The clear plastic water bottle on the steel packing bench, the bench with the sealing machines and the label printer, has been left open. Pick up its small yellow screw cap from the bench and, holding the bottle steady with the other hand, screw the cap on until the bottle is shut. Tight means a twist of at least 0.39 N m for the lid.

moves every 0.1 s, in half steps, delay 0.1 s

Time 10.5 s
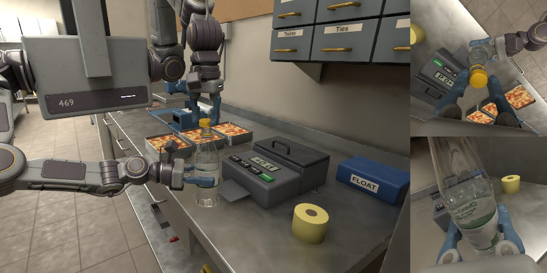C521 R504575376599511506506500400058e399552344 L500540375500600500413500549030e472449420

L500500500
hold
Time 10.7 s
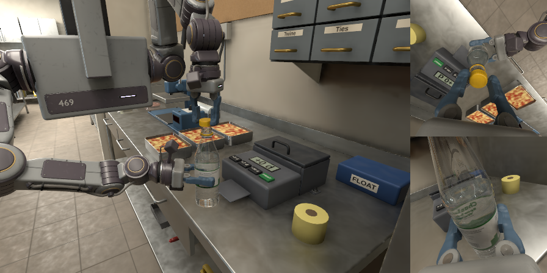C521 R504575376599511506506500400058e399552344 L500540375500600500413500549030e472449420

hold
L502504501
L503506499
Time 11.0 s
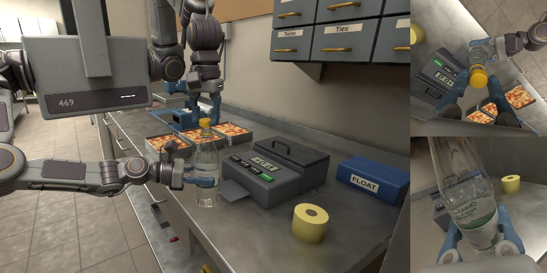C521 R504575376599511506506500400058e399552344 L500540375500600500413500549030e472449420

L503510499
L503514499
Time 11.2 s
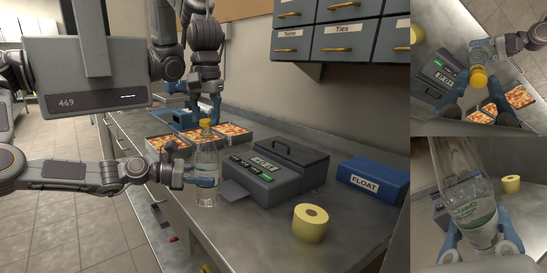C521 R504575376599511506506500400058e399552344 L500540375500600500413500549030e472449420

L500518500
L500518500
